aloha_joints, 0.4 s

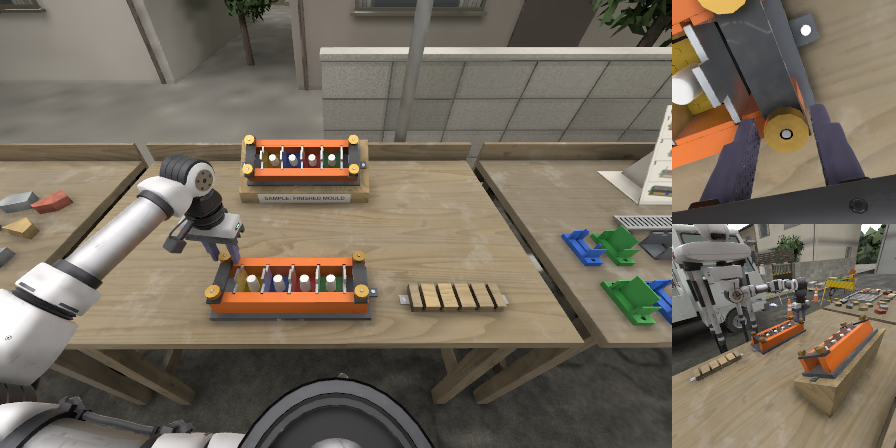R joints -88 91 83 111 87 97 165, 630 255 87, 0 1 -100, 13 99 1, 38. Torso joints 598. Base. Head 0 45. Camera 251 0 572, 71 0 -71, 0 -100 0
[-1.540, 1.582, 1.444, 1.930, 1.523, 1.687, 2.881, 0.35, 0.598, 0.000, 0.000, 0.000, 0.000, 0.786]

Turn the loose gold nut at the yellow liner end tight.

[-1.539, 1.588, 1.448, 1.929, 1.519, 1.683, 2.687, 0.35, 0.598, 0.000, 0.000, 0.000, 0.000, 0.786]
